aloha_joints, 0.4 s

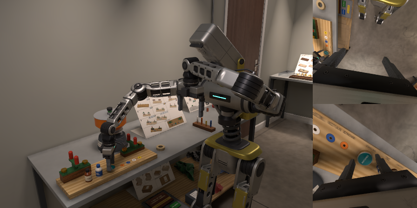R joints 86 48 -118 67 99 -61 62, 515 -377 63, 2 -1 -100, 70 71 0, 60. L joints 116 8 -79 106 -61 96 -78, 277 -37 391, 0 0 -100, 0 100 0, 110. Torso joints 475. Base. Camera 1075 663 773, -62 -72 -31, -75 66 -3
[2.020, 0.148, -1.386, 1.851, -1.072, 1.669, -1.368, 1.00, 1.507, 0.834, -2.051, 1.167, 1.736, -1.059, 1.087, 0.55, 0.475, 0.000, 0.000, 0.000]

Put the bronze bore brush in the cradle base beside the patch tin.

[2.020, 0.147, -1.386, 1.851, -1.072, 1.668, -1.368, 1.00, 1.737, 1.070, -2.092, 1.499, 1.673, -1.195, 1.258, 0.36, 0.476, 0.000, 0.000, 0.000]
